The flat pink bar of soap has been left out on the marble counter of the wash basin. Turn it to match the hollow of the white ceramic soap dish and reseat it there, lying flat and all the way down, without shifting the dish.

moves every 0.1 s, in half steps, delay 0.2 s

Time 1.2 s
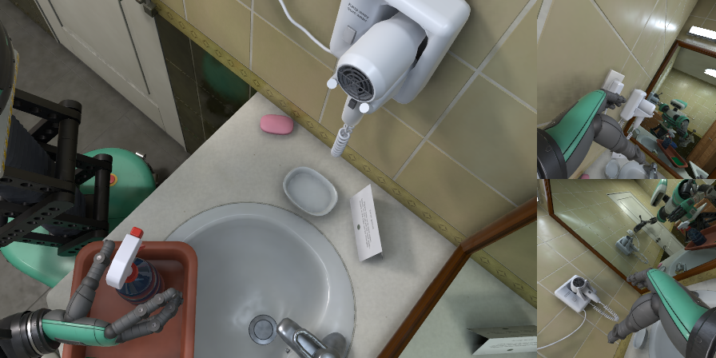C568 R469664283560495580579485440096t515488623i521606624m504606625r487607622l472604602e362722293 L475621404536524410410533473096t515512623i521394624m504394625r487393622l472396602e376638498

hold
hold
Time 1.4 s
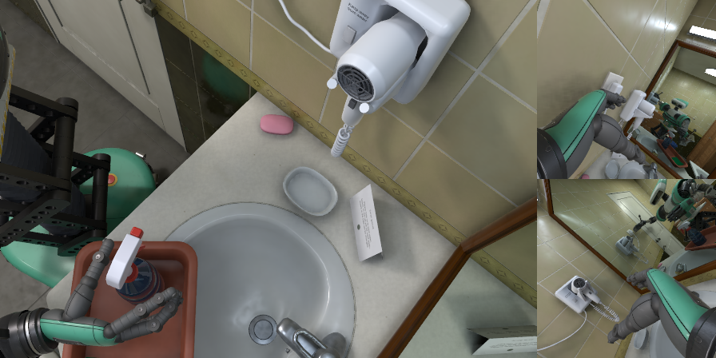C568 R469663283560496580579485440096t515488623i521606624m504606625r487607622l472604602e362719295 L475620404536525410409532473096t515512623i521394624m504394625r487393622l472396602e377635498

hold
hold
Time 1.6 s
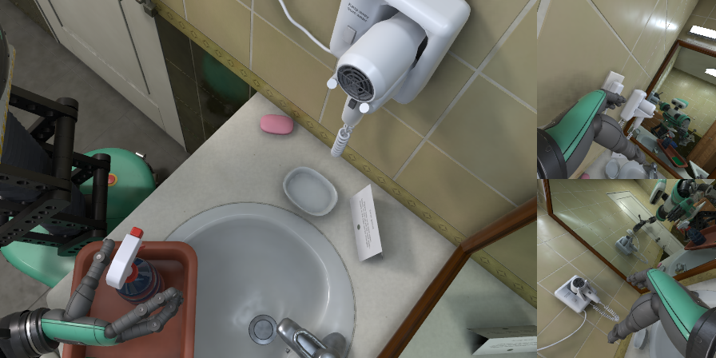C568 R470664283560496580579485440096t515488623i521606624m504606625r487607622l472604602e362719295 L475621404536524410409532473096t515512623i521394624m504394625r487393622l472396602e377636498

Ri499500500m500495500r500499500
Ri497500500m500471496r500482501l500495503
Ri495500500m501446477r501452490l503467506
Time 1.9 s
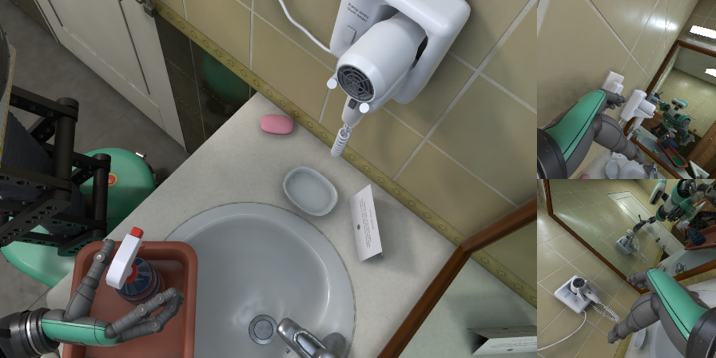C568 R470663283560496580579485440096t515488623i521606624m504606625r487607622l472604602e362719295 L475620404536525410409532473096t515512623i521394624m504394625r487393622l472396602e377635498

Ri495500500m502446460r502437461l507440489 L500500500
Rm502467455r502455449l507442460
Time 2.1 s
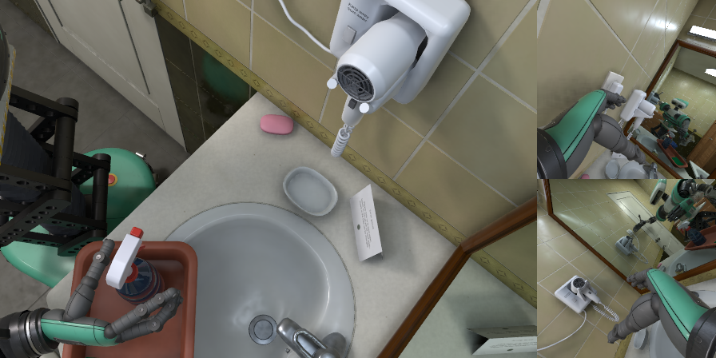C568 R470663283560496580579485440094t515488623i519606624m504588624r488596623l472601604e362719295 L475620404536524410409532473096t515512623i521394624m504394625r487393622l472396602e377635498

Rm501489470r501481460l502469454
Rr501498479l501494468
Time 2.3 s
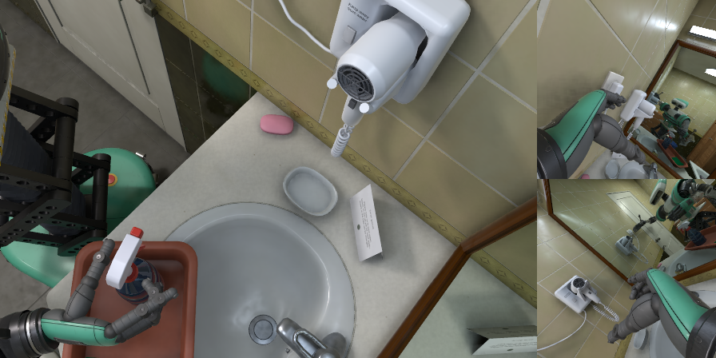C568 R470663283560496580579485440077t515488623i517605624m505555605r488559611l476571608e362719295 L475620404536524410409532473096t515512623i521394624m504394625r487393622l472396602e377636498

Rl501500491
Rr501500495l501500496
